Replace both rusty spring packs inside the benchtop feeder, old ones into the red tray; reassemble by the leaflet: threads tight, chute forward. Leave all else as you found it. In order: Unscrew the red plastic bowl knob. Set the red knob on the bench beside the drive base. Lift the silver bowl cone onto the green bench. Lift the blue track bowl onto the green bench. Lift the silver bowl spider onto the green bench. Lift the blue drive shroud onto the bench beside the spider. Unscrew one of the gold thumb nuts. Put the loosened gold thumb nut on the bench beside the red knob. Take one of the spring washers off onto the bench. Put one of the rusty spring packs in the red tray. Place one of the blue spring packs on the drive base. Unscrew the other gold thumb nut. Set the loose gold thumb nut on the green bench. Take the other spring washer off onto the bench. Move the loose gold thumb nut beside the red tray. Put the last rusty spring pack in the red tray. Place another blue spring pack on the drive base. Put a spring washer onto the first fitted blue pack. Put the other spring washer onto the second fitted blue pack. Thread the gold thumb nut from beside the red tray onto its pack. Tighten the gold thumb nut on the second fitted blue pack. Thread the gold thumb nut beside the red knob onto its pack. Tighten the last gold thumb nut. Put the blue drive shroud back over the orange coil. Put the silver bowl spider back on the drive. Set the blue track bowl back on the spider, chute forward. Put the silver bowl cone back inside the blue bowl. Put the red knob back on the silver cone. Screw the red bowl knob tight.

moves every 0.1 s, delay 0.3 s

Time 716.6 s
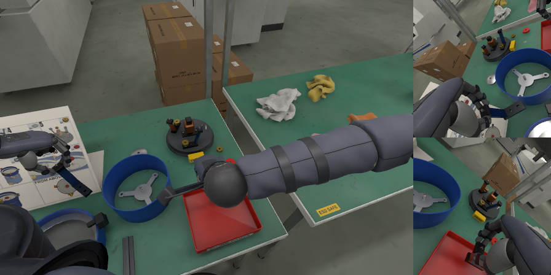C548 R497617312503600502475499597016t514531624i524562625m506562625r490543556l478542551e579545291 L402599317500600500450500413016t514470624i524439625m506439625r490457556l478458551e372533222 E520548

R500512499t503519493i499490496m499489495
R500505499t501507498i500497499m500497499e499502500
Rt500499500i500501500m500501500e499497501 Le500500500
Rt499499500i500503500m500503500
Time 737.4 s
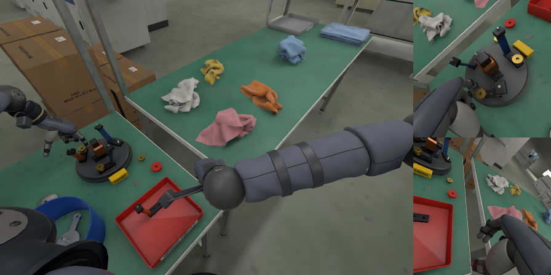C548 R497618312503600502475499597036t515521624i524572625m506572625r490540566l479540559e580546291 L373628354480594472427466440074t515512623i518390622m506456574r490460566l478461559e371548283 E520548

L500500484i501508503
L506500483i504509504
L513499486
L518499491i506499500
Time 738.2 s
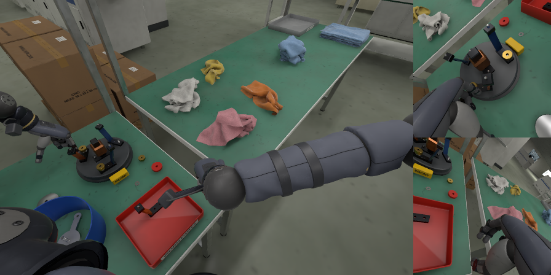C548 R497618312503600502475498597036t515521624i524572625m506572625r490540566l479540559e580546292 L373628348479594472428466440068t515512623i516401626m506456574r490460566l478461559e369543278 E520548

L502500517i497493497
L501500508
Li499498499
hold
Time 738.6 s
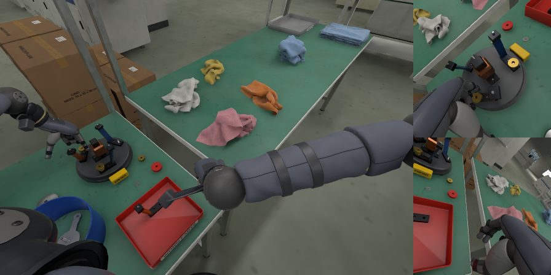C548 R497618312503600502475499597036t515521624i524572625m506572625r490540566l479540559e580546291 L377628354480594472427466440071t515512623i516396625m506456574r490460566l478461559e371547283 E520548

hold
L500500500
hold
hold
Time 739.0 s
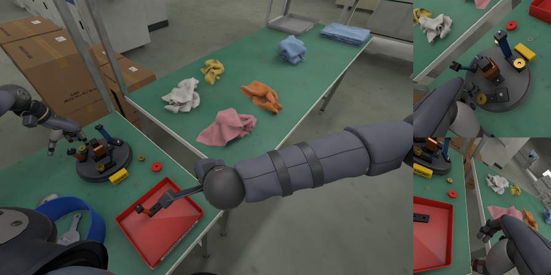C548 R497618312503600502475499597036t515521624i524572625m506572625r490540566l479540559e580546291 L377628355479594472427466440070t515512623i515398625m506456574r490460566l478461559e371548283 E520548

hold
hold
hold
L500500500
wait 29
L490499501
L481499502
L480500498
L484500491
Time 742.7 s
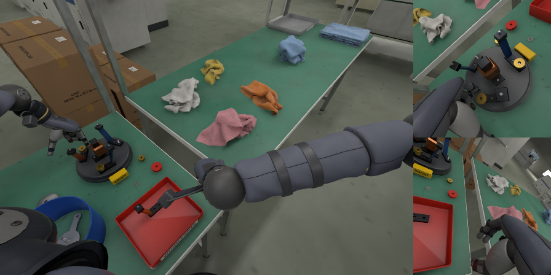C548 R497618312503600502475499597036t515521624i524572625m506572625r490540566l479540559e580546291 L376628355479594472427466440070t515512623i515398625m506456574r490460566l478461559e371548283 E520548

L490500486i501497499
L497499483
L504499484i503496499
L511500486499500500500
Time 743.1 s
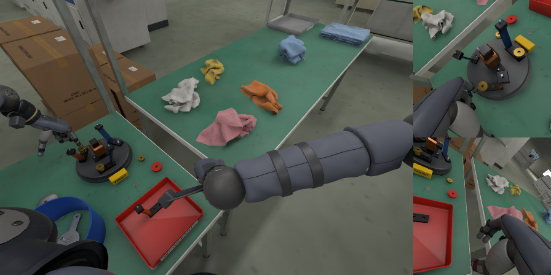C548 R498618311503600502475499597036t515521624i524572625m506572625r490540566l479540559e580546291 L369628353480594472428466440071t515512623i513397624m506456574r490460566l478461559e370547281 E520548

L516500491i506495499
L518499498
L517499507i503492498
L513499513i501491497
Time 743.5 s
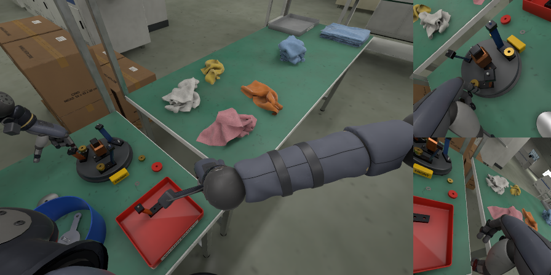C548 R498618312503600502475499597036t515521624i524572625m506572625r490540566l479540559e580546291 L371628347479593471429465439070t515512623i515398625m506456574r490460566l478461559e369542278 E520548

L505500515
L498500514i499498499
L491500511i498502501
L487499507i498504501
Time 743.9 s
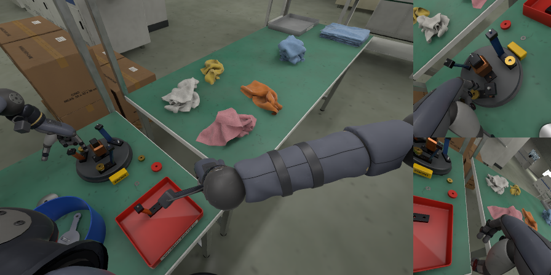C548 R497618312503600502475499597036t515521624i524572625m506572625r490540566l479540559e580546291 L375628351479593471428465440074t515512623i518390622m506456574r490460566l478461559e369545280 E520548

L486499501i498505502
L487500495i498506502
L490501488i499505502
L495500484
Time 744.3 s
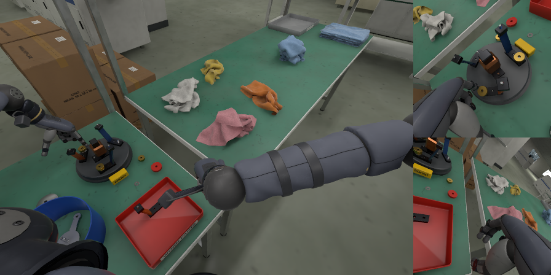C548 R497618312503600502475499597036t515521624i524572625m506572625r490540566l479540559e580546291 L371628355480594472428466440073t515512623i515392623m506456574r490460566l478461559e370548283 E520548

L502500482i502504502
L510500485
L516500490i505500501
L516499497i504497499
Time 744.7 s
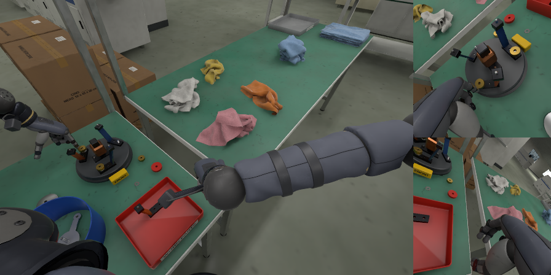C548 R498618312503600502475499597036t515521624i524572625m506572625r490540566l479540559e580546291 L369628350479594472429466439070t516512623i511397624m506456574r490460566l478461559e370544279 E520548

L515500505i503494499
L512500511i501493498
L505500515i500491497
L498499516i499492497
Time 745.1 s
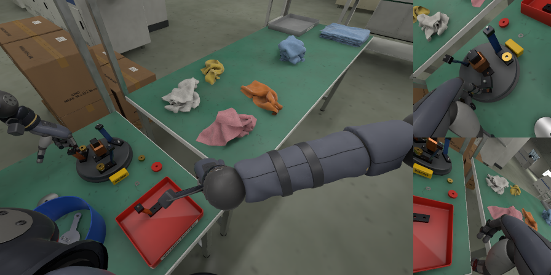C548 R497618312503600502475499597036t515521624i524572625m506572625r490540566l479540559e580546291 L374628348479593471428465440068t516512623i517402626m506456574r490460566l478461559e369543278 E520548

L491499513
L485500508i498497499
L484500501i497499499
L486500494i497501500
